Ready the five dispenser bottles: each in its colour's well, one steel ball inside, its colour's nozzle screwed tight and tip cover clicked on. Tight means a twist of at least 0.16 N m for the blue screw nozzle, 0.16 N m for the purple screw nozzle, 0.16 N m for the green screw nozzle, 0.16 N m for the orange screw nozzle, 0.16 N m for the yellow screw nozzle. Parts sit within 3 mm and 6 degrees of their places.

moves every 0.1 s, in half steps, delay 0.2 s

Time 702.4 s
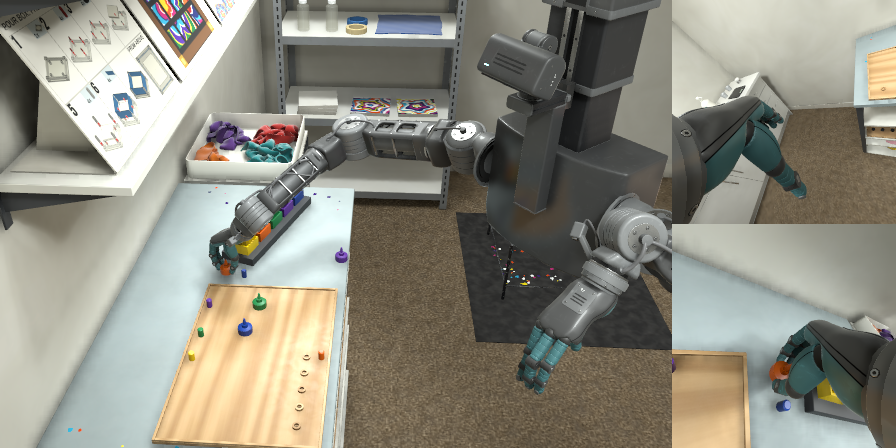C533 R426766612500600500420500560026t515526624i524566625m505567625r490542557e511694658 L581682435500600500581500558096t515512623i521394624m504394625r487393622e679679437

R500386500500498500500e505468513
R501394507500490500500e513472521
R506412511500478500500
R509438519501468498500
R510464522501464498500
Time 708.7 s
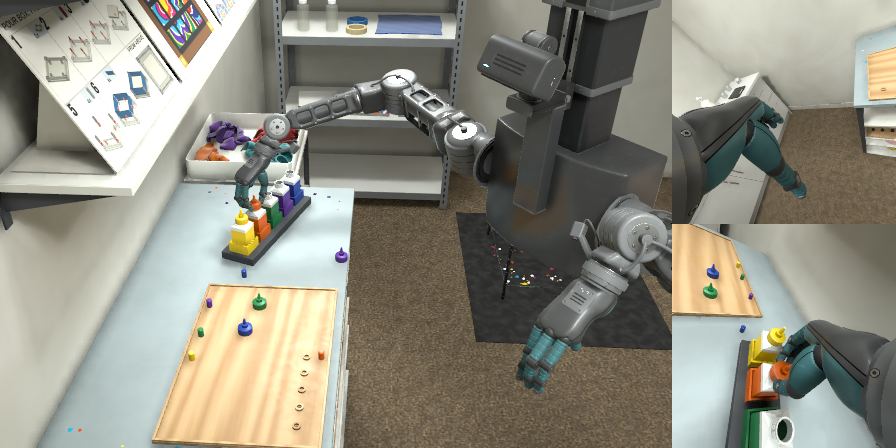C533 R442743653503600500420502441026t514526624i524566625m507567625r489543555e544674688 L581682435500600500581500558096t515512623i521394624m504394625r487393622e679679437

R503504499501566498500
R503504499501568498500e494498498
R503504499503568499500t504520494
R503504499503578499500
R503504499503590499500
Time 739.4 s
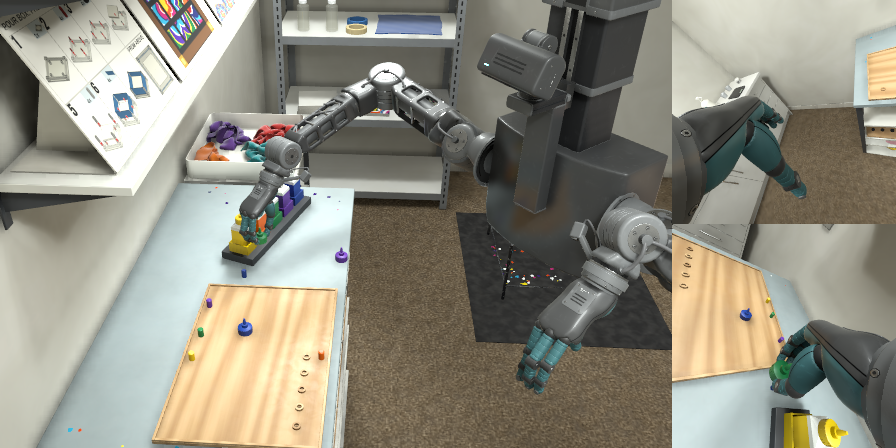C533 R450740612499600501435500424026t515526624i524567625m506567625r490543556e535667682 L581682435500600500581500558096t515512623i521394624m504394625r487393622e679679437

R501462596500458500500
R499476595501458498500
R499490595501460498500
R501498596503460499500
R501502596502460501500
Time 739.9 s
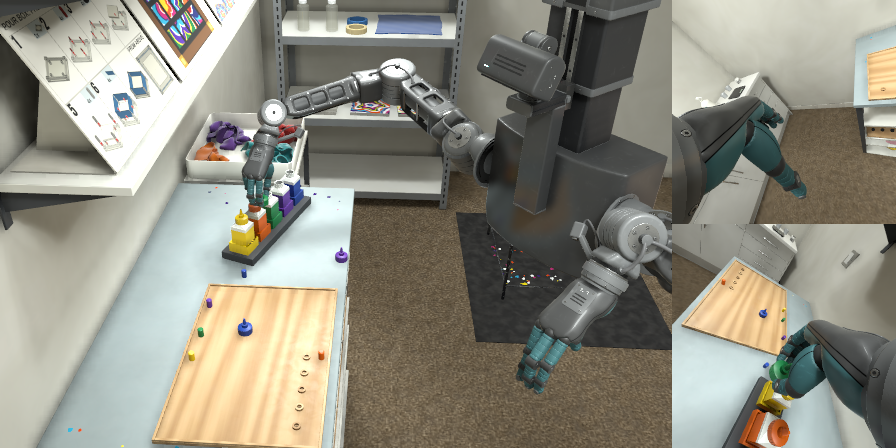C533 R450728636499600499467499406026t515526624i524567625m506567625r490543556e540667685 L581682435500600500581500558096t515512623i521394624m504394625r487393622e679679437

R499504595502460501500
R499514595503460499500
R499526589503462499500
R500542561503474499500
R500552530503486499500
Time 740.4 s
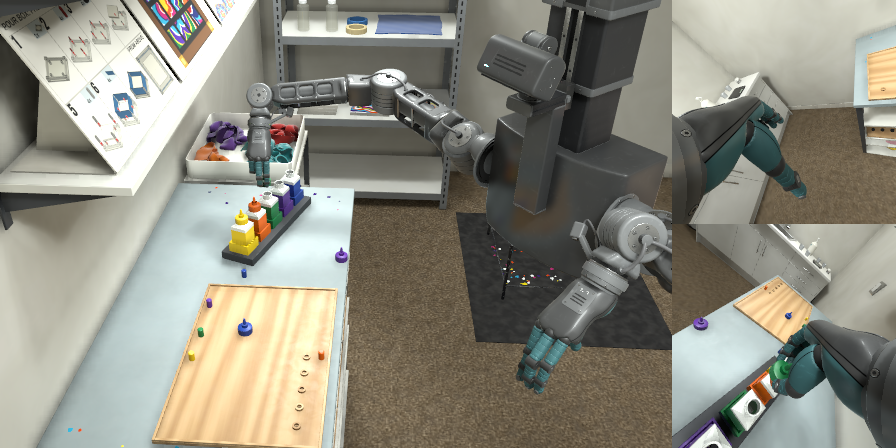C533 R449728661499600499502499400026t515526624i524567625m506567625r490543556e534674682 L581682435500600500581500558096t515512623i521394624m504394625r487393622e679679437

R502540512
R500520504
hold
hold
hold
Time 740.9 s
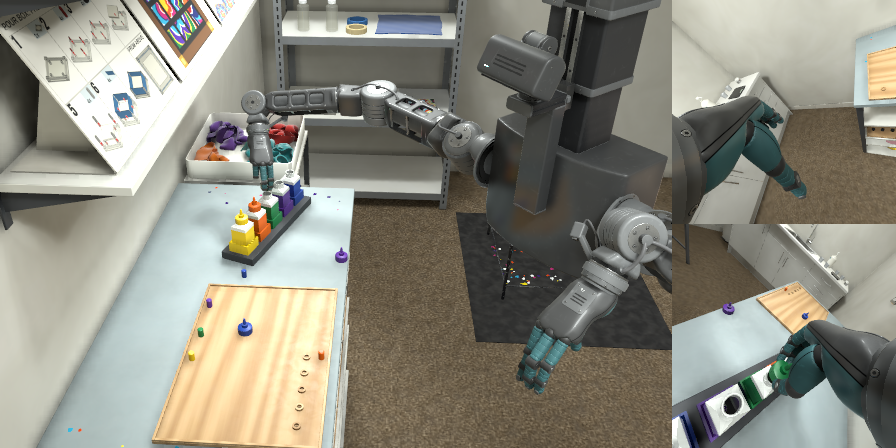C533 R449737670499600499515499401026t515526624i524567625m506567625r490543556e528679679 L581682435500600500581500558096t515512623i521394624m504394625r487393622e679679437

hold
hold
R501512498499500497500
R500524496500500496500
R500526496
R501520498
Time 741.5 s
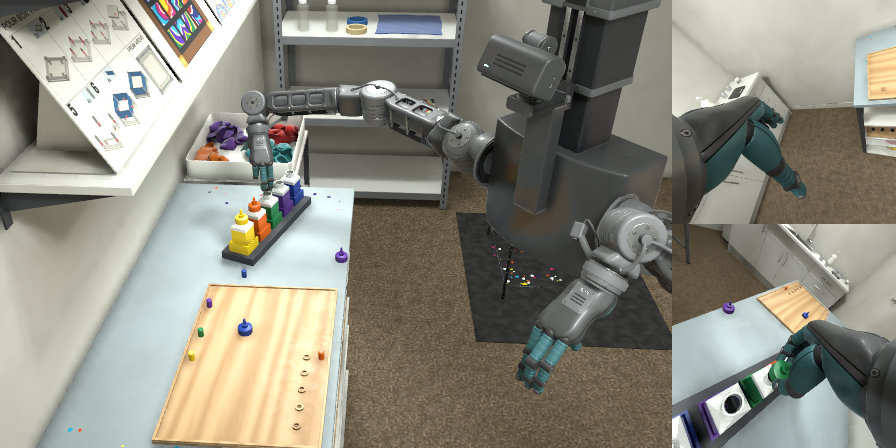C533 R449737670500600499515499401026t515526624i524567625m506567625r490543556e528679678 L581682435500600500581500558096t515512623i521394624m504394625r487393622e679679437

R500516500
R500516500
hold
R500504500
hold
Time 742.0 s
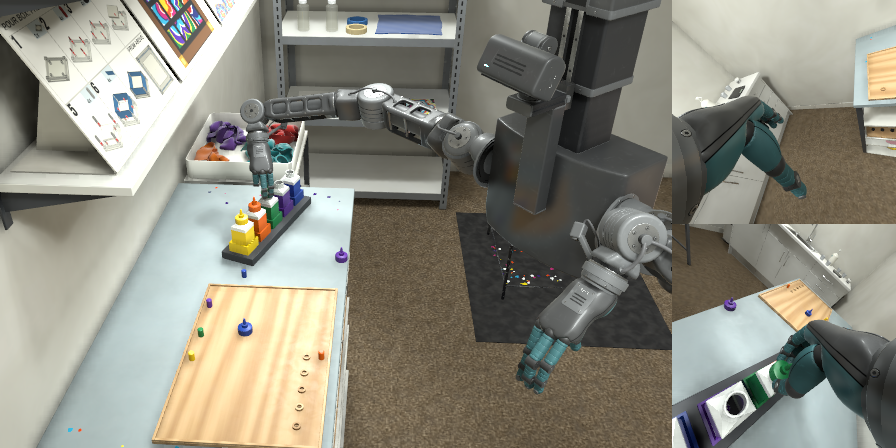C533 R449743669501600499515499401026t515526624i524567625m506567625r490543556e527681677 L581682435500600500581500558096t515512623i521394624m504394625r487393622e679679437

hold
hold
hold
hold
hold
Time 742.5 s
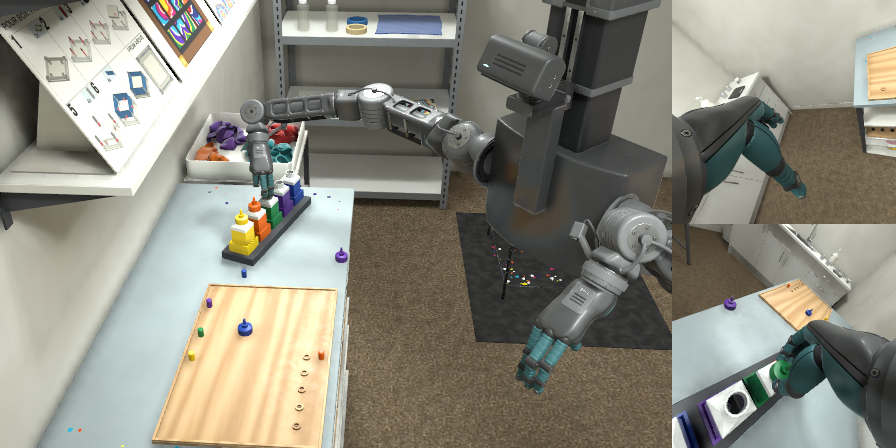C533 R449743669501600499514499401026t515526624i524566625m506567625r490543556e527681678 L581682435500600500581500558096t515512623i521394624m504394625r487393622e679679437

hold
hold
hold
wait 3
R500504500501544498500e538476529
R500506500501588498500e583468555
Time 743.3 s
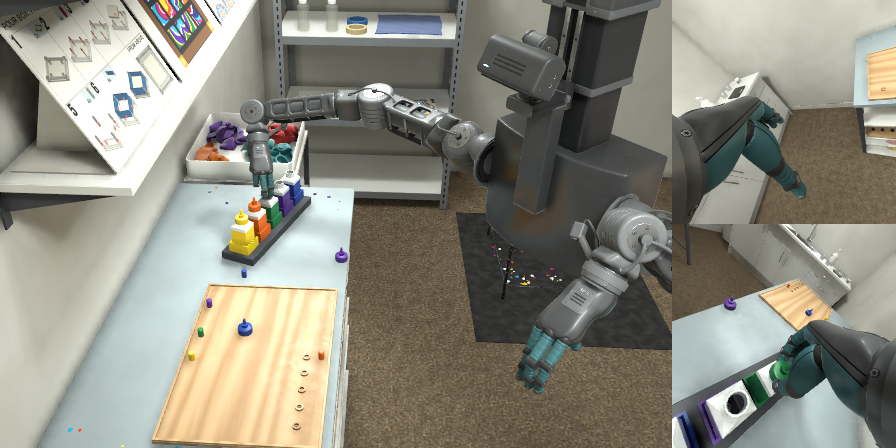C533 R449743669501600499514499401026t515526624i524566625m506567625r490543556e527681678 L581682435500600500581500558096t515512623i521394624m504394625r487393622e679679437

R504506502498612499500e611488566
R503506499497616501500
R503506499497612501500
R504504500500598500500
R501504498500584500500
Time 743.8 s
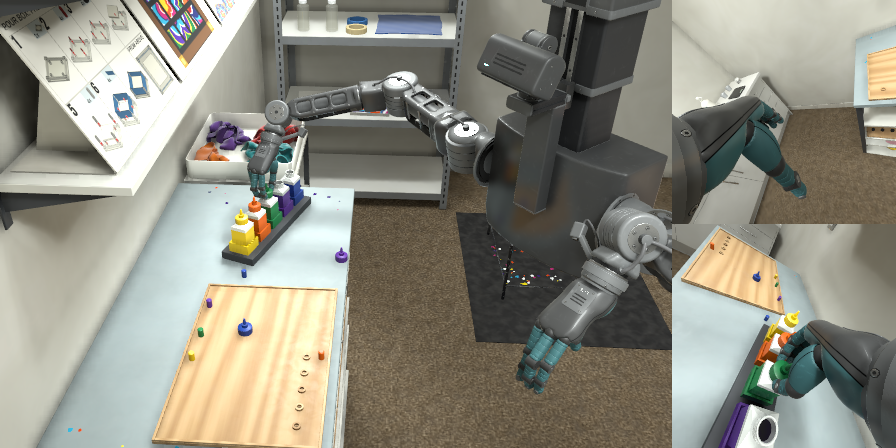C533 R449743669502600499440500420026t515525624i524566625m507567625r490543556e544677688 L581682435500600500581500558096t515512623i521394624m504394625r487393622e679679437

R503504499500570500500
R503504499500560500500
R503504499502558501500
R501504498500556500500
R501504498500554500500
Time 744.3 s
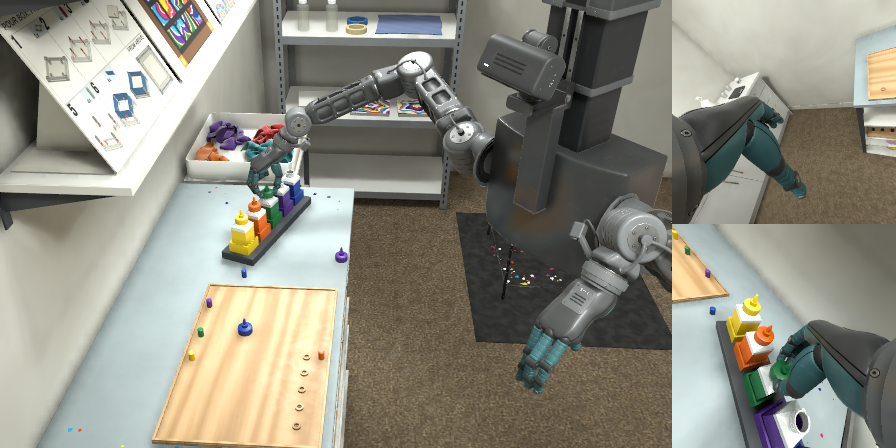C533 R449743669501600499404501473026t514526624i524566625m507567625r490543556e555664690 L581682435500600500581500558096t515512623i521394624m504394625r487393622e679679437

R501504498501554498500e475450472
R503504497501556498500
R502504496501562498500
R501504498500578500500
R501504498501592498500
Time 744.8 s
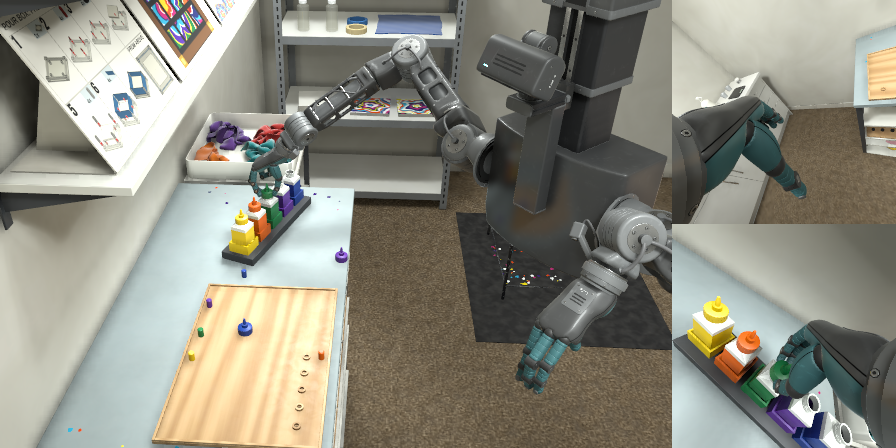C533 R449743669501600499403501523026t514526624i524566625m507567625r490543556e550651684 L581682435500600500581500558096t515512623i521394624m504394625r487393622e679679437

R501504498503604499500
R501504498503610499500
R501504498503612499500
R502506496501606498500
R503506497501570498500
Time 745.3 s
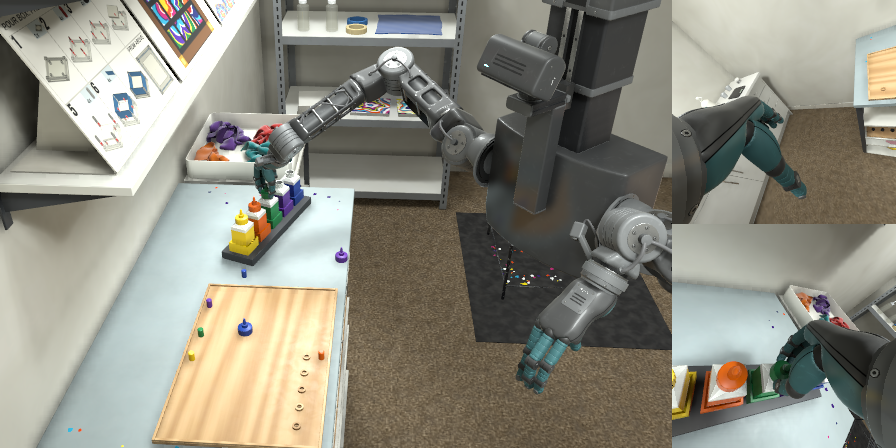C533 R449743670500600499454501589026t514526624i524566625m507567625r490543556e540659683 L581682435500600500581500558096t515512623i521394624m504394625r487393622e679679437

Rt505520494m499491497
hold
hold
R501500498500500500500
hold
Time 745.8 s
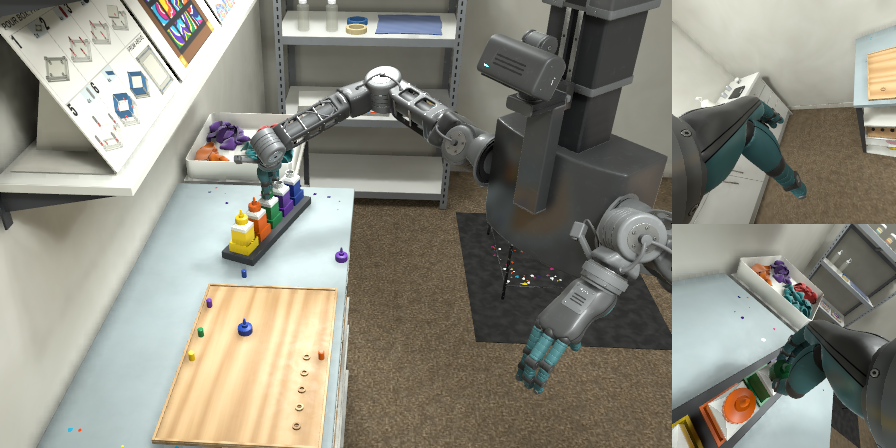C533 R449744670500600500493500600026t516526624i524567625m506567625r490543556e531670680 L581682435500600500581500558096t515512623i521394624m504394625r487393622e679679437

hold
R500502500
Rt501516496i499491498m500492498
R501502498t501507498i500496499m500497499
R501504498499500497500t500499500i500501500m500501500
Rt500497500i500503500m500503500
R501504498500498500500t500496500i499505500m500504500
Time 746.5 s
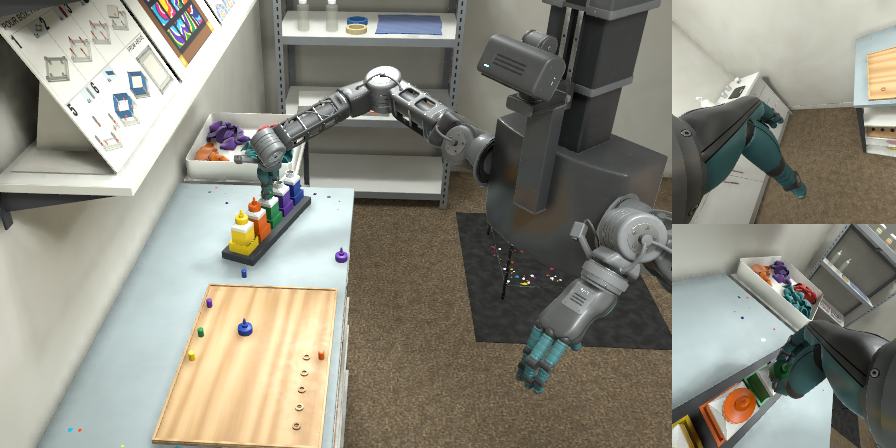C533 R449744670500600500493500600027t516526624i524567625m506568625r490543556e532670680 L581682435500600500581500558096t515512623i521394624m504394625r487393622e679679437

R501502498500494500500t500489500i499511500m500511500r500499504
R500498500500490500500t500491500r500498506
R499498502500458500500i500506500m500506500r500497507
R500500500500420500500i500501500r500499505
R502500501500396500500r500500504
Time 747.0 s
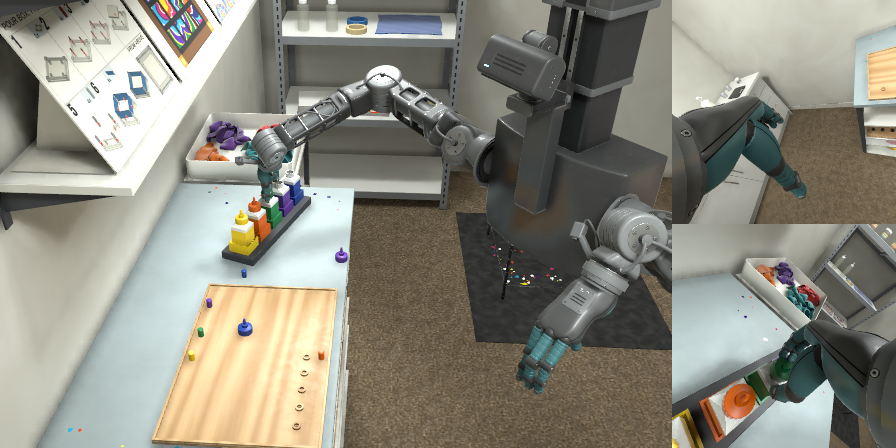C533 R449744669501600500486500599049t515515624i523579625m506579625r490541561e532670680 L581682435500600500581500558096t515512623i521394624m504394625r487393622e679679437

R502498501500390500500
R500498500499392502500
R500498500499394502500
R502500501499410502500e528464496
R499498502499430502500
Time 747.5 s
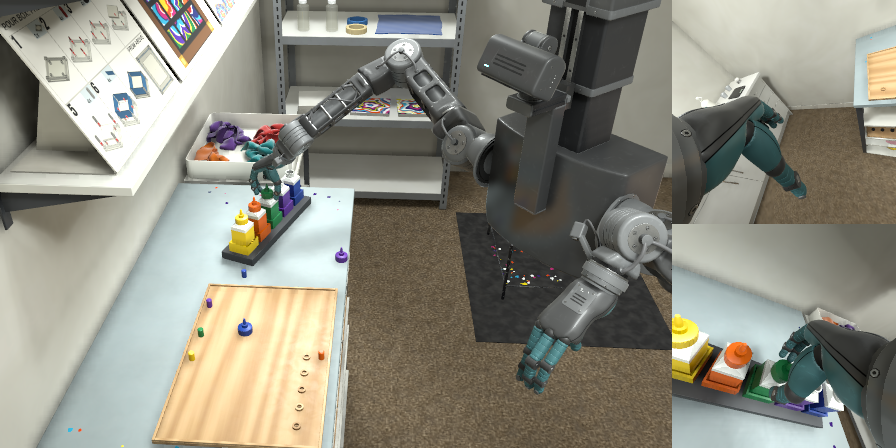C533 R449744669501600501413501549050t515514624i523579625m506580625r490541566e545653683 L581682435500600500581500558096t515512623i521394624m504394625r487393622e679679437

R499498502500446500500
R499496502499450502500e520526519
R499498502499450502500e529556534
R500502500500448500500
R500502500501446498500
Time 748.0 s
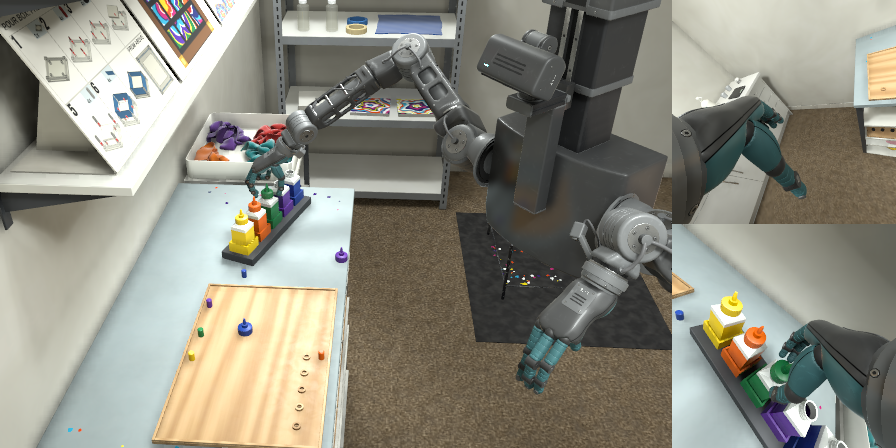C533 R449744669500600501400500493050t515514624i523579625m506580625r490541566e550650684 L581682435500600500581500558096t515512623i521394624m504394625r487393622e679679437

R500500500500446500500
R500502500500442500500
R500502500502430501500
R500500500502418501500
R500500500500406500500
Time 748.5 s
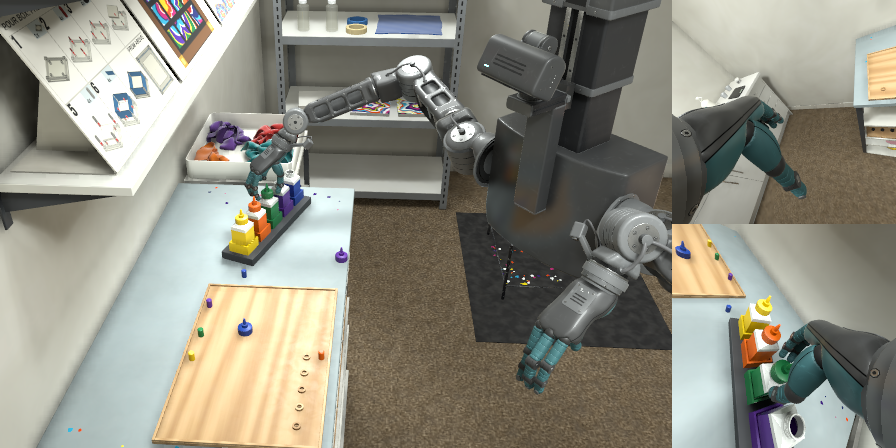C533 R449744669500600500415500447050t515514624i523579625m506580625r490541566e554667691 L581682435500600500581500558096t515512623i521394624m504394625r487393622e679679437

R500500500500396500500
R498500499500392500500
R498500499502394501500
R500502500502422501500
R502502501503462499500
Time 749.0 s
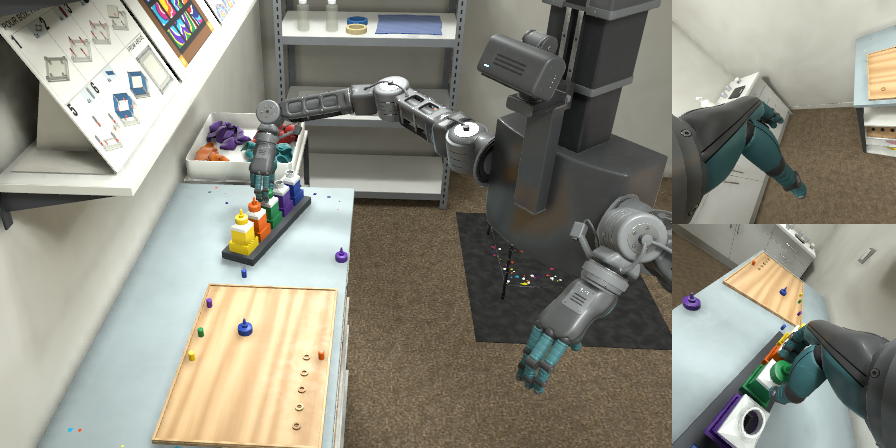C533 R449744669499600499487499401050t515514624i523579625m506580625r490541566e538679685 L581682435500600500581500558096t515512623i521394624m504394625r487393622e679679437

hold
R500502500501498498500
hold
hold
hold
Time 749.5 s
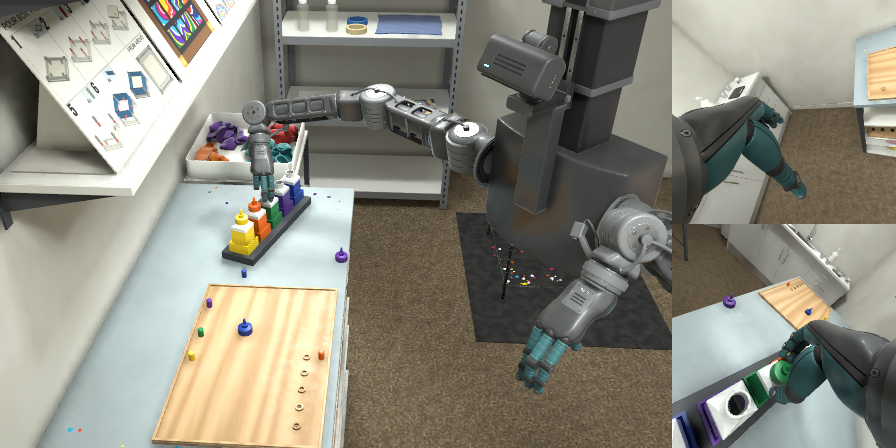C533 R449744669499600499514499401050t515514624i523579625m506580625r490541566e528682679 L581682435500600500581500558096t515512623i521394624m504394625r487393622e679679437

hold
R501498503503502499500t500502500i500498500m501498500
R502496505t500512500i500488500m501488500
R500496504501504498500
R498498504t500511500i500488500m500488500
R499500502500504500500t500509500i500494500m500490500
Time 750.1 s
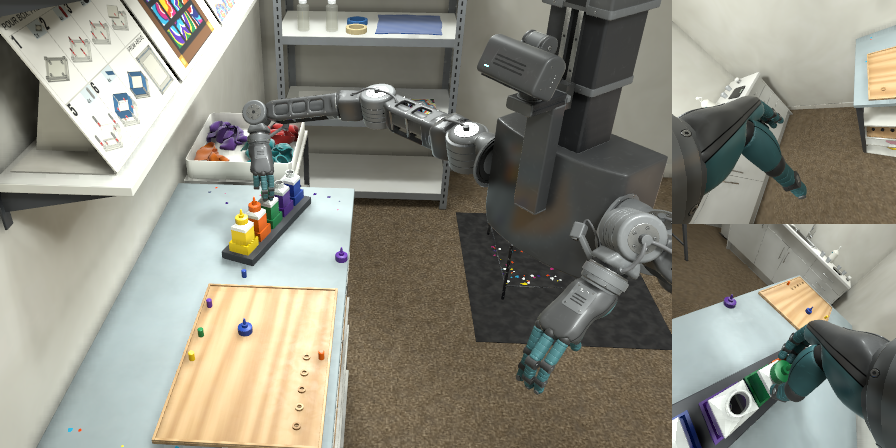C533 R450743670500600501513501401037t515521624i524572626m507573625r490541566e528682679 L581682435500600500581500558096t515512623i521394624m504394625r487393622e679679437

R500500500500512500500t500499500i500499500m500499500
R501502503500548500500t500507498i499497499m499497498r500500499
R501502503500586500500t502516496i499493498m499493496r500500497
R503502503500608500500t503521494i499490497m499490496
R502502501498610499500r500500497
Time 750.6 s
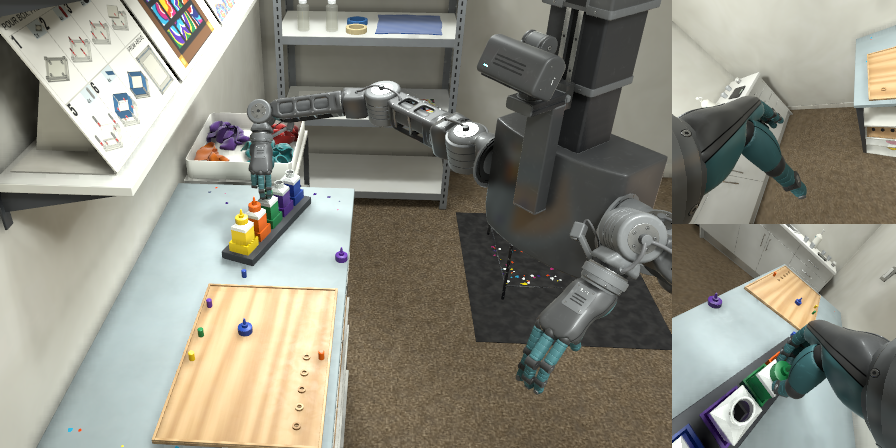C533 R449743670500600501489501401028t514524624i524566626m506568626r490541565e532681681 L581682435500600500581500558096t515512623i521394624m504394625r487393622e679679437

R500500500497602501500t503521494i498488496m500488496r500500497
R502500501499592502500
R502500501499582502500i498488497r500500497
R500500500499568502500e518444494
R500500500500558500500r500501497
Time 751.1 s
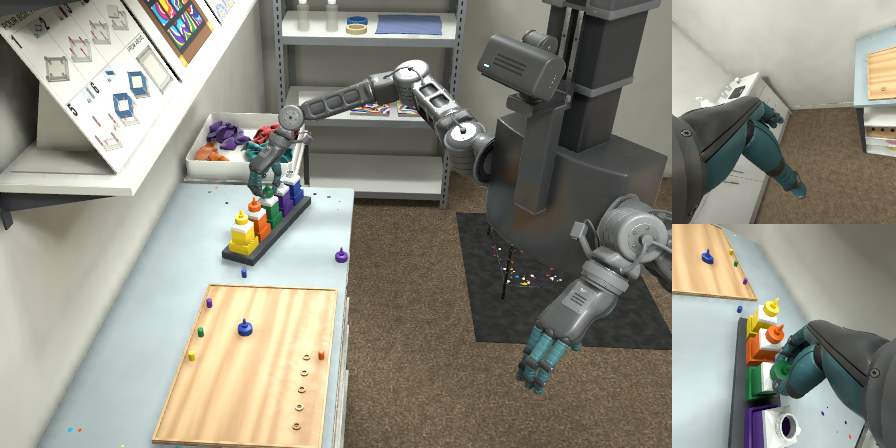C533 R449744670501600500416501446026t515525624i524566625m507567625r490541560e552670691 L581682435500600500581500558096t515512623i521394624m504394625r487393622e679679437

R500500500500554500500
R500500500498552499500
R501500498498552499500r500501499e478440469
R501500498498552499500e481462477
R501500498500552500500
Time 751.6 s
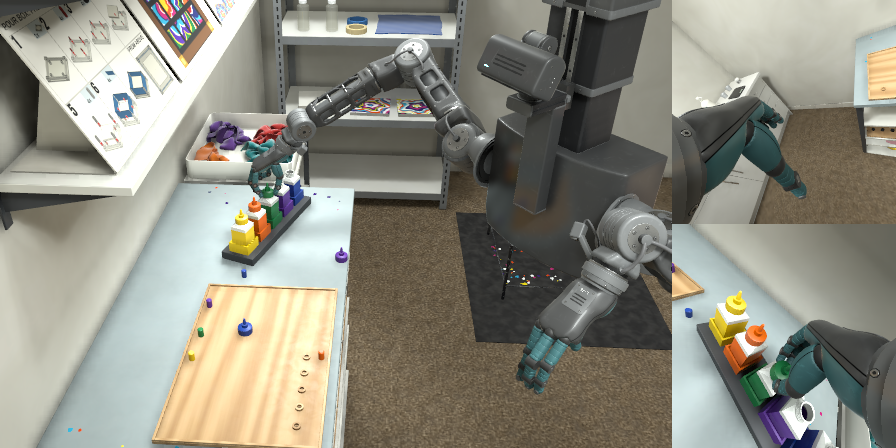C533 R449744670501600499400501494026t515525624i524566626m507567625r490542557e552654687 L581682435500600500581500558096t515512623i521394624m504394625r487393622e679679437

R500500500500554500500
R500500500500570500500
R498500499498588499500
R498500499500602500500
R498502499500610500500t504521494r500501499
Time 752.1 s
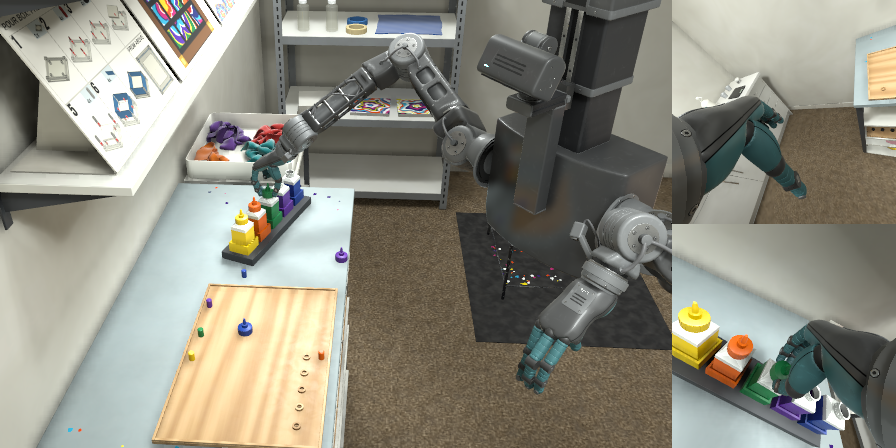C533 R450744670501600499412501547026t515525624i524566626m507567625r490542556e548649683 L581682435500600500581500558096t515512623i521394624m504394625r487393622e679679437

R500502500500612500500
R500502500498612499500
R503502499499586497500
R503502499499544497500
hold
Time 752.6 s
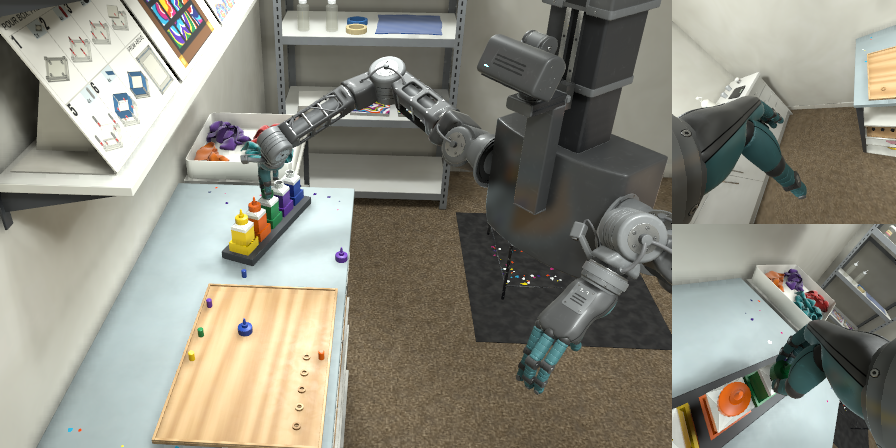C533 R449744670499600498487502599026t516525624i524566626m507567625r490543555e534664681 L581682435500600500581500558096t515512623i521394624m504394625r487393622e679679437

hold
hold
R500500500t502517495i498490497m499491497
R500500500500498500500t501507499i499496499m500497499
Rt500499500i500501500m500501500
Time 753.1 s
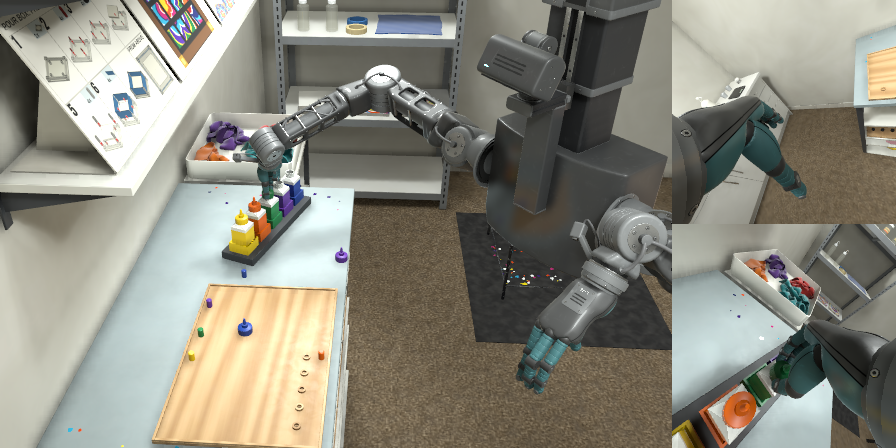C533 R449744670499600498498502600026t516525624i524566626m507567625r490543555e531669680 L581682435500600500581500558096t515512623i521394624m504394625r487393622e679679437

R500500500500496500500t500497500i500503500m500503500
R500500500500494500500t500496500i500505500m500505500
R500500500500486500500t500488500i500515500m500512500r500498504
R500500500502450501500t500491500i500511500m500510500r500499505
R500498500501412503500t499495500m500506500r500499505e551430513
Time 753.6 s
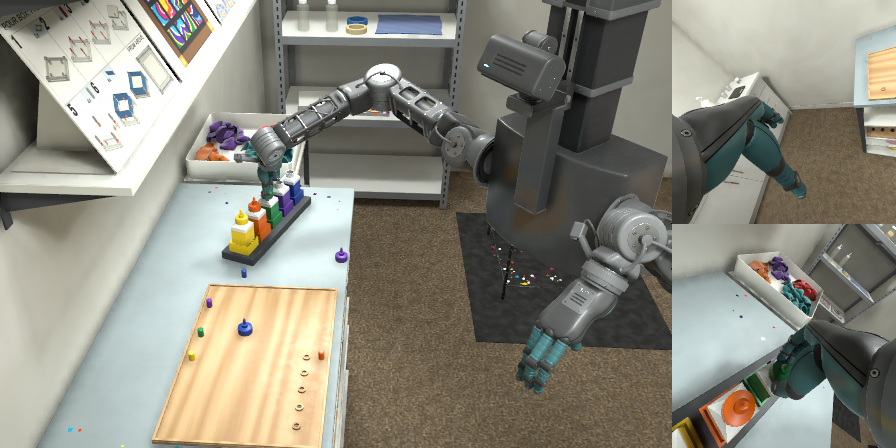C533 R449744670499600498494502600035t516521624i524570626m506572625r490543556e532669680 L581682435500600500581500558096t515512623i521394624m504394625r487393622e679679437

R502498501501392503500r500499506
R502500501501388503500
R502500501501392503500t500501500r500499504
R502500501499396502500i500499500e541454500
R500498500499414502500
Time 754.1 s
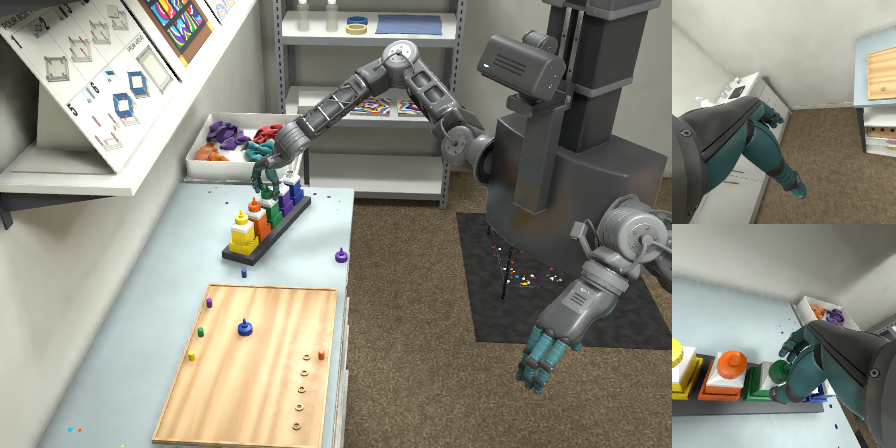C533 R449744670500600499423500564051t515514624i524580626m506580626r490541564e543654683 L581682435500600500581500558096t515512623i521394624m504394625r487393622e679679437

R499496502501436503500
R500498500501450503500
R499498502499454502500
R499500502499454502500
R499500502499452502500
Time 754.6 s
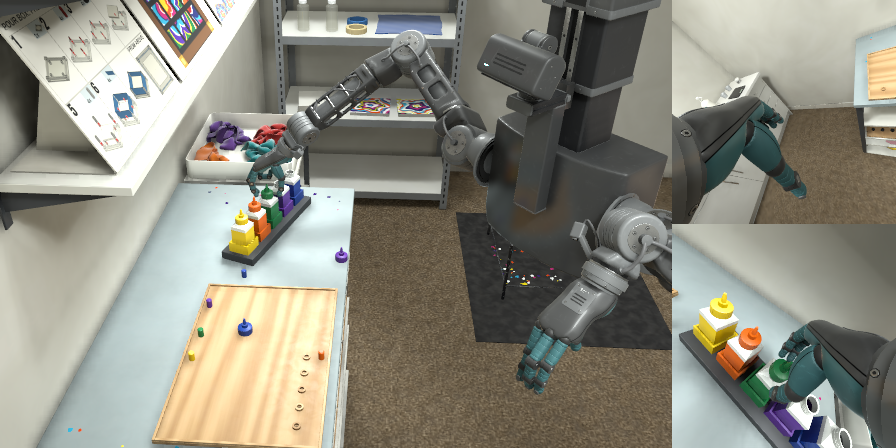C533 R450744670499600499400500506050t515514624i524579626m506580626r490540566e549647682 L581682435500600500581500558096t515512623i521394624m504394625r487393622e679679437

R500502500502448501500
R500502500502446501500
R500502500502446501500
R500500500502434501500
R500500500501420503500
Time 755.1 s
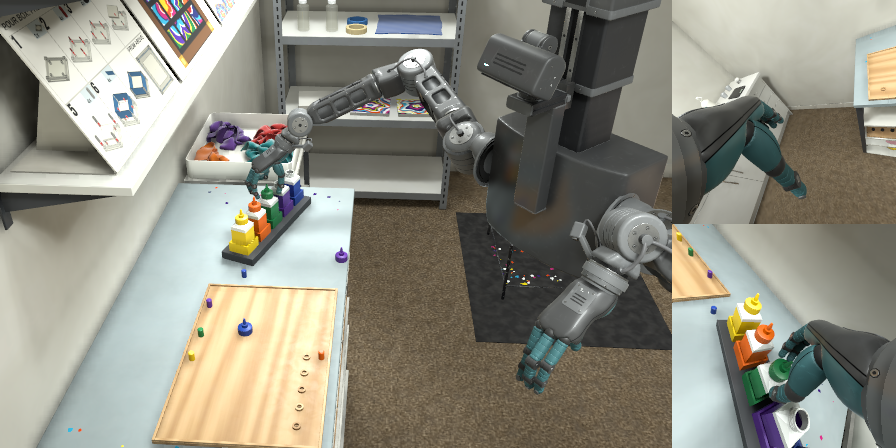C533 R449744670499600498408498462050t515514624i524579626m506580626r490540566e555662690 L581682435500600500581500558096t515512623i521394624m504394625r487393622e679679437

R498500499501408503500
R498500499501398503500
R498500499502392501500
R500500500502392501500
R500502500502408501500
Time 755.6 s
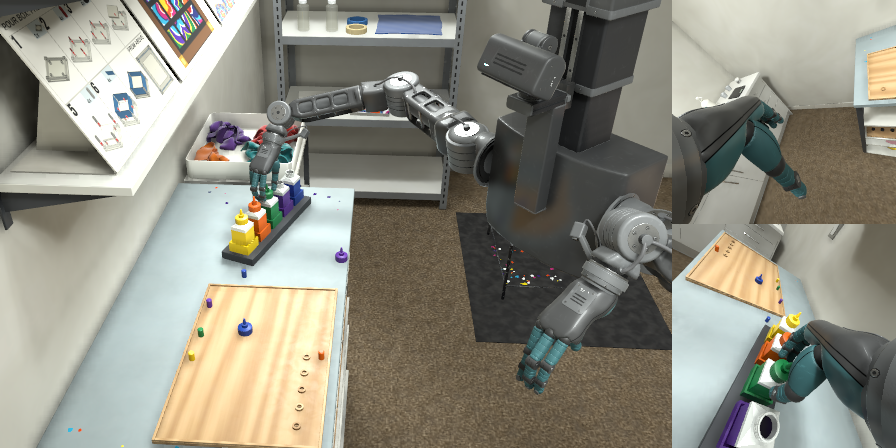C533 R449744670498600497462497408050t515514624i524579626m506580626r490540566e545677689 L581682435500600500581500558096t515512623i521394624m504394625r487393622e679679437

R500502500502446501500
R502502501503478499500
R503502503
hold
hold
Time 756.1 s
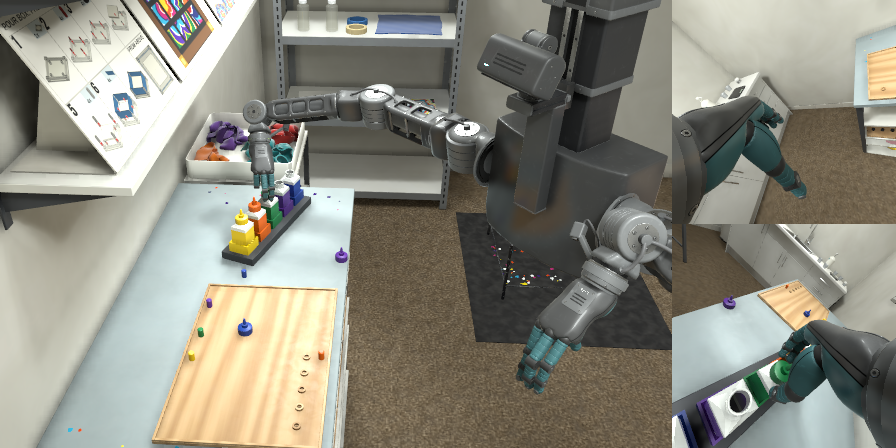C533 R449744670499600497515497401050t515514624i524579626m506580626r490540566e528682678 L581682435500600500581500558096t515512623i521394624m504394625r487393622e679679437

R500502500503502499500t500504500i500495500m500496500
R498502499505504498500t500512500i500487500m500488500
R498500499505504498500t500512500i500487500m500488500
Rt500511500i500487500m500487500
R500500500503504499500t500507500i500495500m500494500
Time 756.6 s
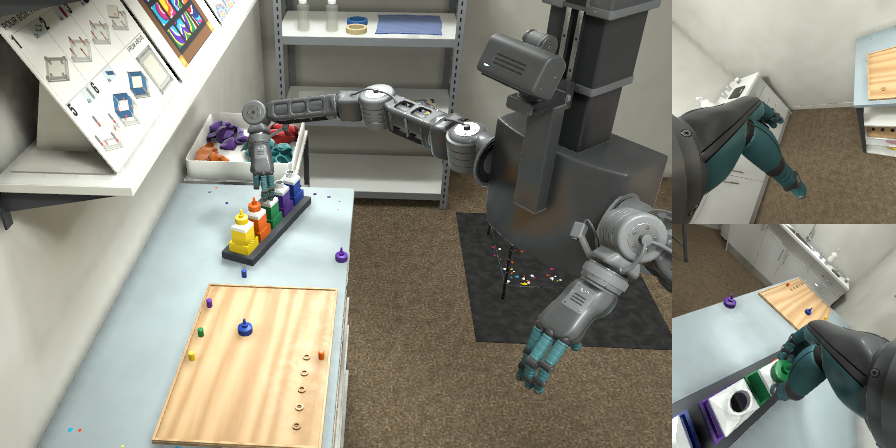C533 R449744670500600500513500401035t515521625i524570626m506572626r490540566e528682678 L581682435500600500581500558096t515512623i521394624m504394625r487393622e679679437

R500502500501512498500t501507498i499495498m500497498
R501502503500548500500t502516495i498493497m500494496r500500497
R501502503498586499500t503522493i498489496m499491495
R503502503498608499500r500500497
R500502500498612499500t503522494i498487497m499489497r500500497
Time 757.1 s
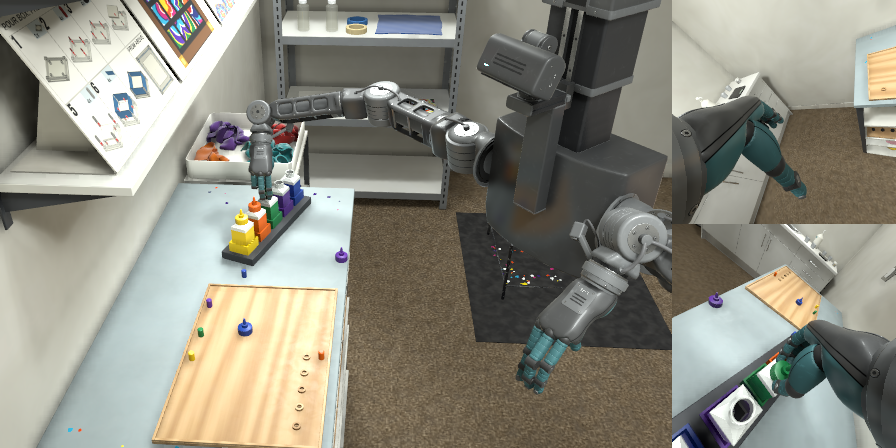C533 R449744670500600501490501401027t514525624i524566626m507568625r490540564e531681681 L581682435500600500581500558096t515512623i521394624m504394625r487393622e679679437

R500500500498604499500t503521494m500489497e576466530
R501500503498594499500r500500497
R501500503500582500500
R502500501500570500500r500501497
R500500500500562500500
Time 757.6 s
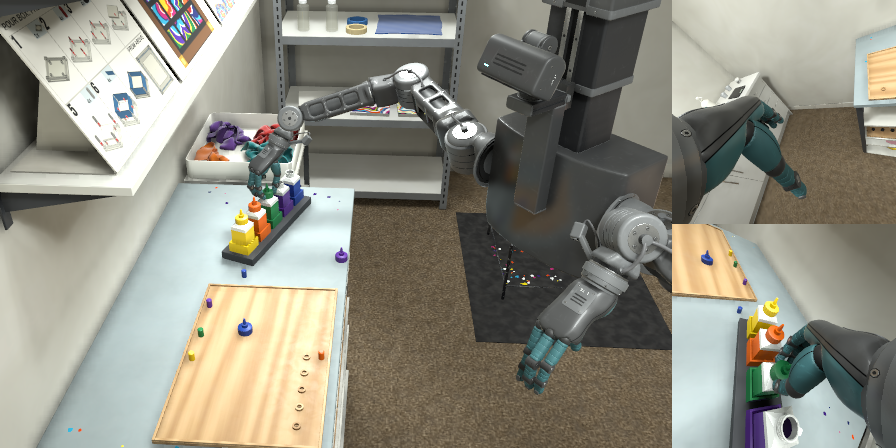C533 R449744670502600499415501447026t514525624i525565626m506567625r490541560e552672691 L581682435500600500581500558096t515512623i521394624m504394625r487393622e679679437

R500500500498558499500
R501502498498556499500i497488496r500501498
R501502498499556497500e481450477
R501502498499556497500e485474485
R500500500499556497500
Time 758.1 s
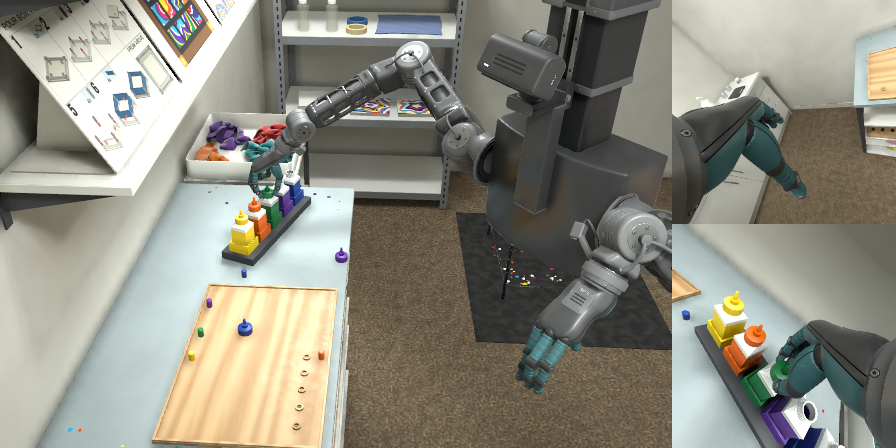C533 R449744670502600498400502498026t514525624i524565626m506567625r490542556e553656688 L581682435500600500581500558096t515512623i521394624m504394625r487393622e679679437

R502500501501566498500
R500500500501582498500
R501502498499596497500
R501502498499606497500
R500502500499602497500
